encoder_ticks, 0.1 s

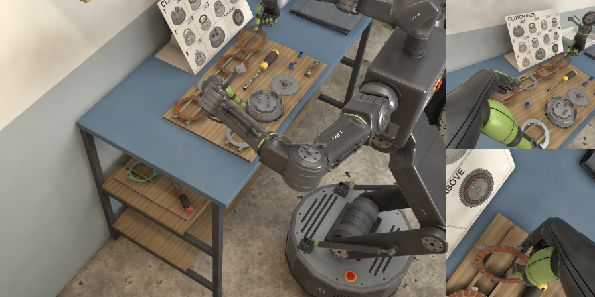R joints 72 23 -54 44 63 -95 104, 633 -218 74, 0 67 -74, 0 -74 -67, 2, tips 15 34 125, 16 59 125, 7 44 74, -10 40 66, -21 39 60. L joints -16 103 19 101 145 -55 -4, 425 305 282, -21 -61 -77, -94 33 -1, 96, tips 15 12 123, 21 -106 124, 4 -106 125, -13 -107 122, -28 -104 102. Torso joints 392. Base. Camera -169 1276 1434, 34 -53 -78, -84 -55 1
2865,2306,1434,2550,2760,968,3236,2,15,34,125,16,59,125,7,44,74,-10,40,66,-21,39,60,1861,3223,2266,3201,3702,1422,1998,96,15,12,123,21,-106,124,4,-106,125,-13,-107,122,-28,-104,102,392,0,0,2048

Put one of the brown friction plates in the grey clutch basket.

2862,2310,1445,2540,2771,970,3222,2,15,35,124,16,59,125,7,44,74,-10,41,65,-21,39,60,1861,3223,2266,3202,3702,1422,1998,96,15,12,123,21,-106,124,4,-106,125,-13,-107,122,-28,-104,102,392,0,0,2048
